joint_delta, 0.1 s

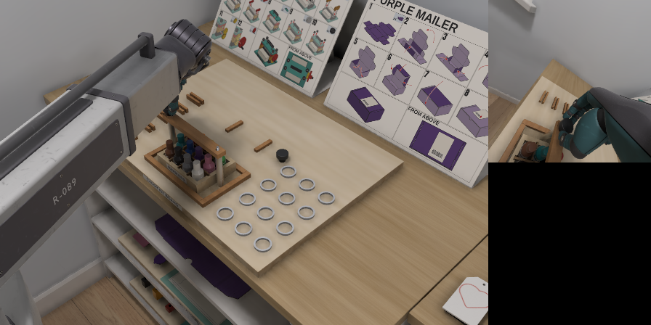R joints -42 86 138 32 -64 -61, 484 527 148, 1 1 -100, -8 100 0, 20, tips 15 30 121, 23 65 123, 6 64 123, -8 28 65, -17 31 57. Torso joints 696. Base. Camera 232 -449 868, 30 68 -67, 91 -42 -3

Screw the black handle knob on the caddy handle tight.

R463495460344640834485t503521492i498489497m499486495r500500499l500500501 B500500500
